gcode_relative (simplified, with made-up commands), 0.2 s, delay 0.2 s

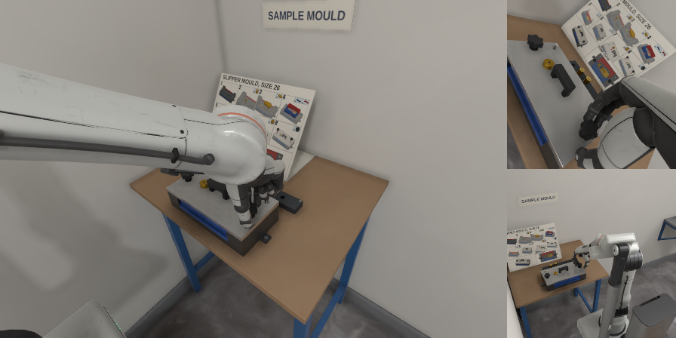R 517 -6 106, 0 -1 -100, 86 50 -1, 47, tips 21 33 177, 34 102 178, 9 101 178, -14 57 94, -30 56 84. Base. Camera 226 -292 525, 60 54 -59, 64 -77 -6

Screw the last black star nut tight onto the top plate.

G91 G1 X-5.9 Y-16.1 Z0.0 A0.0 B0.0 C0.0 S45.5
M100 (index) -0.2 -1.6 0.1
